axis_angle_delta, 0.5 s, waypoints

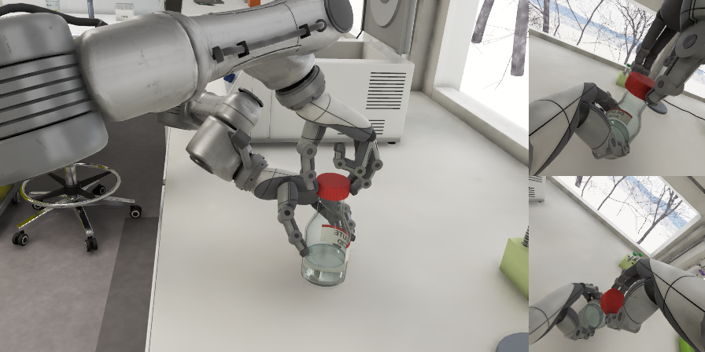R 689 -185 167, 0 0 -100, 100 5 0, 43, tips 14 20 134, 26 80 135, 7 79 136, -11 45 64. L 688 -181 66, 28 -78 -56, -94 -34 0, 60, tips 12 -13 134, 25 -89 136, 7 -89 135, -11 -86 131. Camera 490 -810 487, 14 89 -44, 99 -13 5

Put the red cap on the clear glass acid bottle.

right position: -0.1 -0.1 -0.5; gripper: 2.6; thumb: 0.3 3.3 -0.9; index: -0.2 -1.8 -0.4; middle: 0.0 -1.6 -0.6; ring: 0.0 0.1 -0.3
left position: 0.0 0.0 0.1; rotation: -0.93 -0.35 -0.06 0.1; gripper: 4.5; thumb: 0.3 -3.3 -0.6; index: -0.1 1.8 -0.2; middle: 0.0 1.1 -0.2; ring: 0.0 0.4 0.0
